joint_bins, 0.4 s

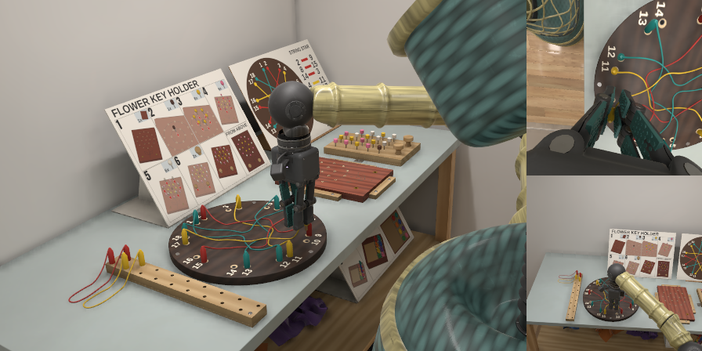R joints 131 77 62 121 -77 -97 -37, 568 -431 83, -1 -1 -100, 98 -18 -1, 11. Torso joints 444. Camera -7 452 618, 55 -74 -39, -82 -57 -6

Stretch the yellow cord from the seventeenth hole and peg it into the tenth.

124 130 123 131 122 135 128 0 128
